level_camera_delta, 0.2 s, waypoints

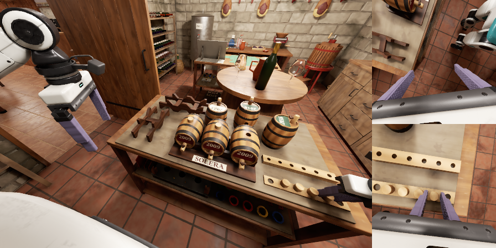R 537 510 166, 9 97 24, 94 0 -34, 38. L -280 283 284, 0 100 0, 18 0 -98, 128. Base. Head 20 42. Camera 555, 0 67 74, 100 0 0

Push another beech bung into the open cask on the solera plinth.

R500500500500500500462 L500500500 B500500500
